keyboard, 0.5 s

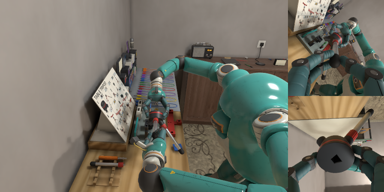R 62 493 740, -4 43 -90, 100 0 -5, 56, tips 0 -39 145, 12 35 146, -12 34 146. L 46 449 544, 8 22 97, 58 -80 13, 9, tips 0 14 144, 12 -12 146, -12 -13 146. Base. Camera 747, 1 47 88, 100 -1 0

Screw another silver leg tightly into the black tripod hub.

R> x15 L> d1 f1 w1 i1 e3 j11 z7 thumb 0 33 17 index 0 -27 11 middle 0 -28 11
